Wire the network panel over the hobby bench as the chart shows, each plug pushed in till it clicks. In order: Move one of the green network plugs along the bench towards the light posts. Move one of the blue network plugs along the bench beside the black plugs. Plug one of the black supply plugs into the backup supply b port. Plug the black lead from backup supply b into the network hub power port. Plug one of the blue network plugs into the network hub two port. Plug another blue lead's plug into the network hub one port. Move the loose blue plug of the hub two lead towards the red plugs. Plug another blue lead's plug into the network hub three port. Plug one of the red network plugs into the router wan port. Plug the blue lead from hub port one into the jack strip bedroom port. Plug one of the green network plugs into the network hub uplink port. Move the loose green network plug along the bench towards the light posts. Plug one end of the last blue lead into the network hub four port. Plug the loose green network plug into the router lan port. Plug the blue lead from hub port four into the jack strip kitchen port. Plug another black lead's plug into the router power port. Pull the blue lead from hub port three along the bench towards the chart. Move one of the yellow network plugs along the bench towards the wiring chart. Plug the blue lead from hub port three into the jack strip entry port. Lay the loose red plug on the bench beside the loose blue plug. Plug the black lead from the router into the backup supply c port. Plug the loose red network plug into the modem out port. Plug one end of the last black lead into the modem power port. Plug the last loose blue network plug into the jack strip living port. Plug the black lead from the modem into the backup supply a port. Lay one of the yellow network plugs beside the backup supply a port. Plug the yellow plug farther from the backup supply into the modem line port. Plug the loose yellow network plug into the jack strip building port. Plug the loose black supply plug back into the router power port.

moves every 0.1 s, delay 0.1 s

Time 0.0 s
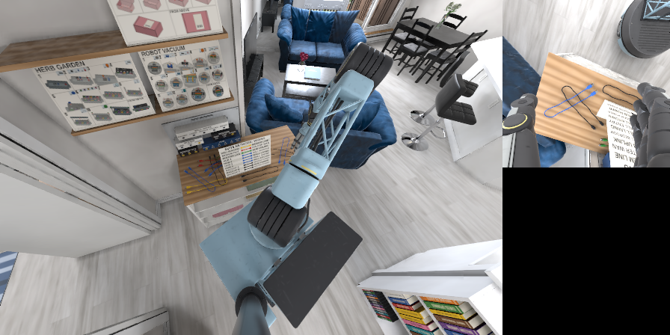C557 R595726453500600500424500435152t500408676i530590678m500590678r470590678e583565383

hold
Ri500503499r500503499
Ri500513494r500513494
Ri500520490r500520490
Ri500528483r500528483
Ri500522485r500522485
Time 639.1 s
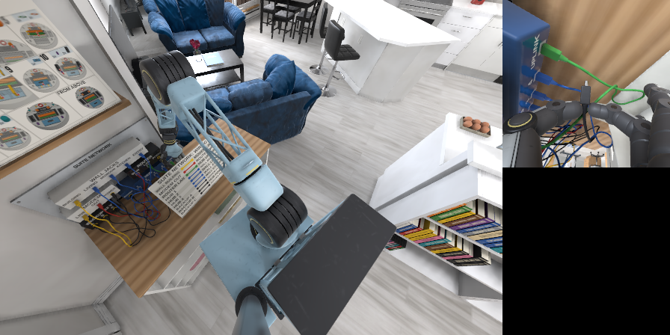C557 R379717397487594469599510489007t500482658i530598675m500513660r470594676e442562370

R498486500519480506500t500512494i500497501m500483490
R497487500518480508500t500513492m500480487
R496488500517479508500t500515491m500478486
R496490501517479509500t500516490m500475484
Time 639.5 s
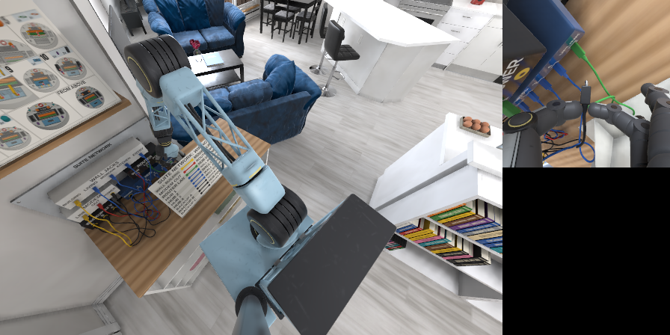C557 R378712397482598491595520524007t500482659i530595676m500513661r470594676e445551362

R494491501517478510500t500518488m500473481
R494491501516478510500
R493492501515478511500
R491494501513480511500
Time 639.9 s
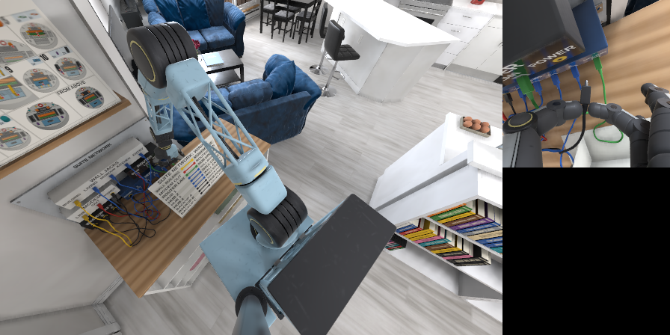C557 R375708398467594506578523559007t500482659i530595676m500513661r470594676e452545364

R491496502511482510500
R491497502509485509500
R492498502508489507500
R495499501505493505500
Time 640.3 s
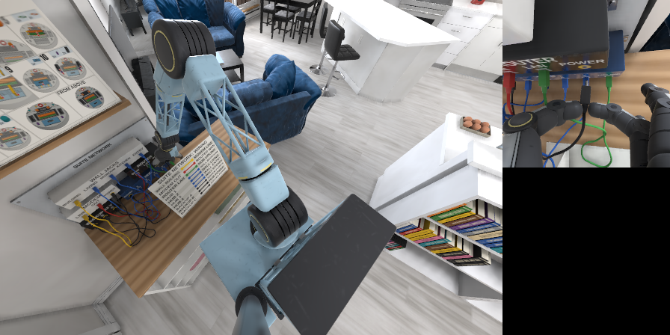C557 R370706399454588511559521578007t500482659i530595676m500513661r470594676e460547372

R497500500502495503500
R499500501501498502500t500517489i500499500m500475482
Rt500513492i500497501m500480487r500497501
Rt500510494i500495502m500485491r500495502
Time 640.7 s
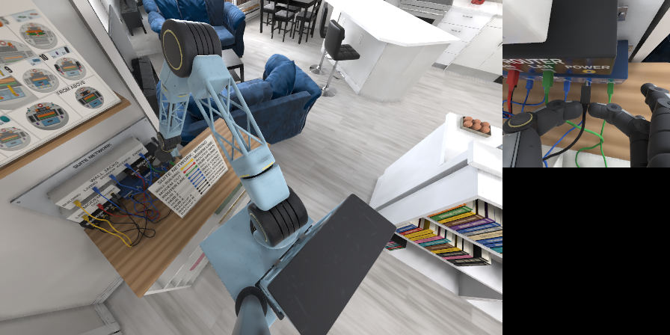C557 R370706399451586511555520581007t500482659i530593677m500512661r470594676e462548375

Rt500509495i500498501m500486492r500498501
R500501501i500501500r500501500
R499502502500500501500
R498503503501500502500
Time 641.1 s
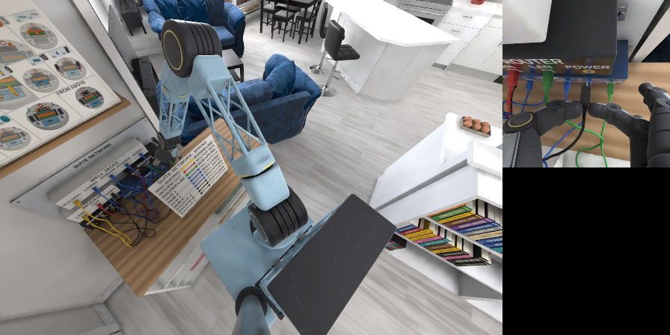C557 R369707400450586511555521581007t500482659i530593677m500512661r470593677e463549376

R498503504502500503500
R498503503
R497501503501500502500i500501499r500501499
R496500504500500501500
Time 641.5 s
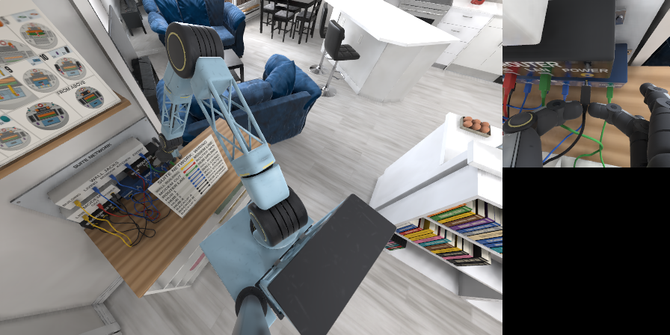C557 R368708401448584513554521581007t500482659i530593677m500512661r470593677e464551378

R496500504
R496500503
R497500502
R496499503
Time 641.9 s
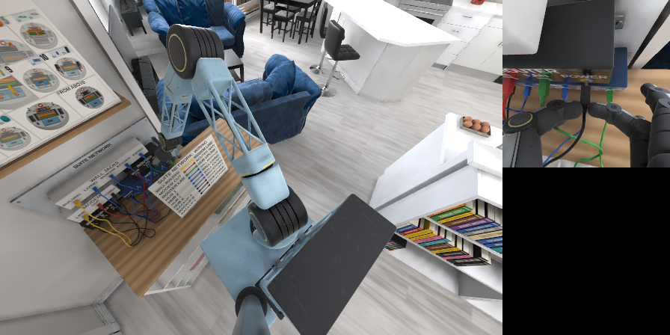C557 R367708402448584513554521581007t500482659i530594676m500512661r470594676e463552379

R495499503t500511493m500484490
R495500504t500512492m500481488r500501500
R495500504t500514491m500479486
R500500500t500516490m500475483
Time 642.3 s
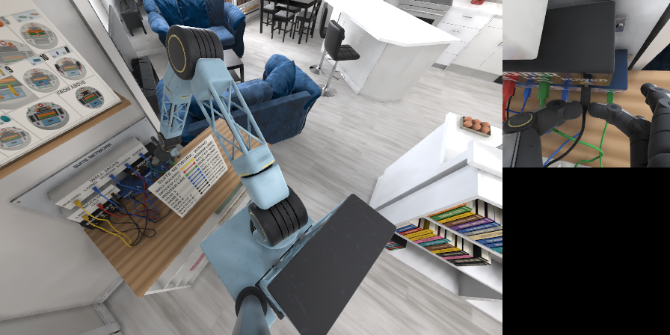C557 R365708403448584513554521581007t500482659i530594676m500513661r470595676e462552379

Rt500517489m500474482
hold
hold
hold
hold
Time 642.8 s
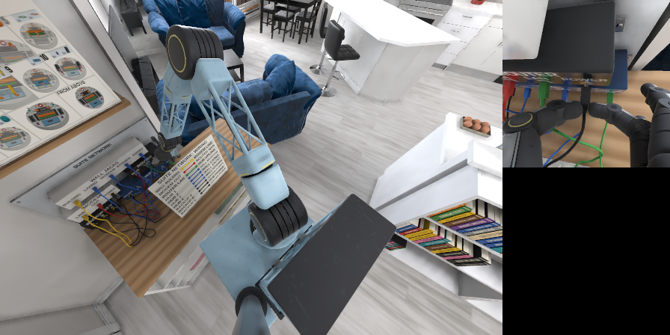C557 R366708403448584513554521581007t500482659i530594676m500513661r470595676e463552379

Rt500516489i500499501m500476483r500498501
R499500502t500513492i500495503m500480487r500494503
R497500503t500509494i500494503m500486491r500494503
R496500504t500510493i500498501m500484490r500498501
R494500505t500512492i500502499m500481488r500502499
R493500505t500514492i500504498m500479487r500503498
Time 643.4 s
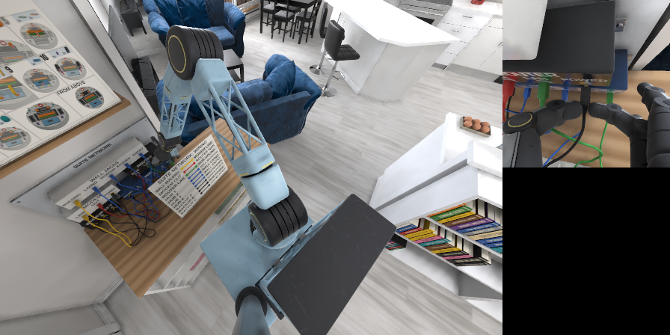C557 R365708403448584513554521581007t500482658i530591678m500513661r470591678e462553379

R493500505t500516491m500476484r500503498
R492500505t500517490m500474482
R493501505t500518489m500473481
R493500505r500501500
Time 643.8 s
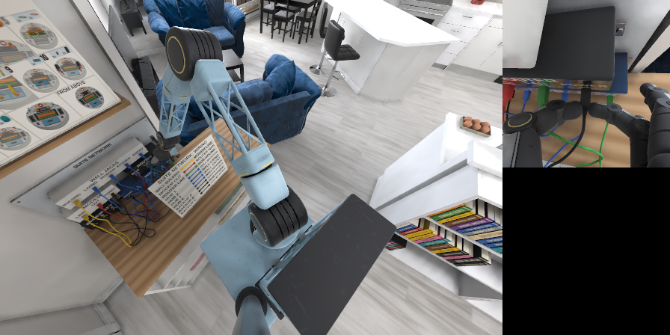C557 R364708404448584513554521581007t500482658i530594677m500513661r470593676e462553379

R492501506i500501500
hold
hold
R496500503
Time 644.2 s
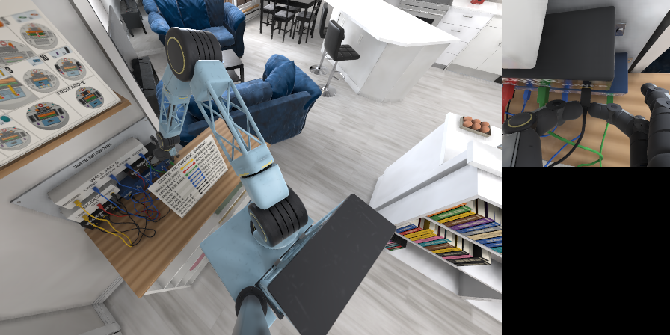C557 R364708404448584513554521581007t500482658i530595677m500513660r470594676e461553379

R500499501
R501500500
hold
hold
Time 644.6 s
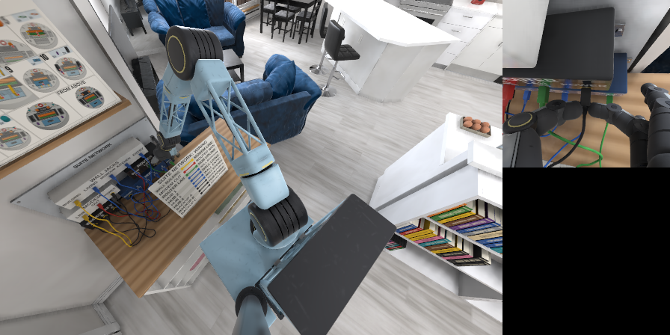C557 R364707404447584513554521581007t500482658i530593677m500513661r470594677e462553379

Rt500515491i500498500m500477485r500499501
Rt500510495i500498501m500484491r500498501
R500501499t500504498i500500501m500494497r500499500
R501501499499500499500t500499500i500502500m500500501r500501499
R503497499m500501500
R506492499t500499500
R510482499t500498500m500502500
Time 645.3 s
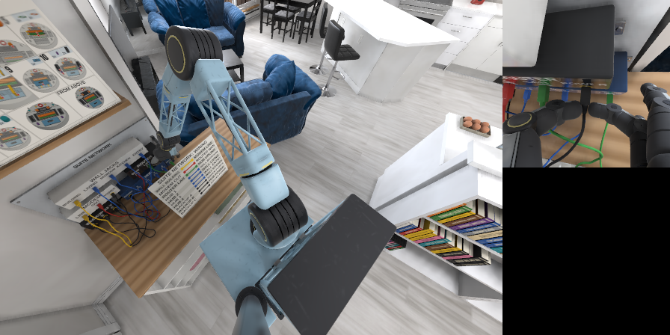C557 R365707403448585512555521581008t500481659i530595677m500513661r470594676e464551378

R514473499t500496500i500505497m500505500r500506498
R520464500t500494499i500513493m500508499r500513493
R524458500500500500500i500516491m500508499r500517491
R527454502500501500500i500516490m500505499r500516490
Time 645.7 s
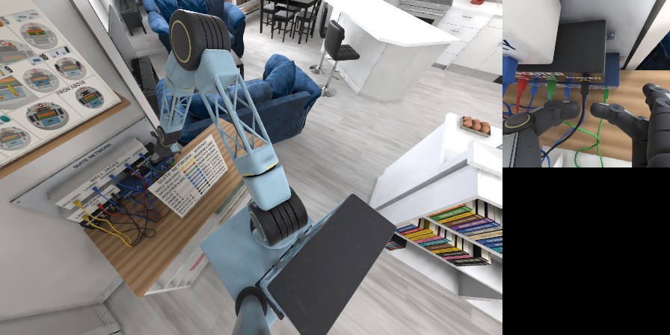C557 R373694403448585513555521581018t500477658i530603673m500519660r470603672e474539373

R527453503t500499500i500513491m500502500r500515489
R528454504500501500500i500511492r500512490
R529455506501502500500i500509492r500509493
R530455506
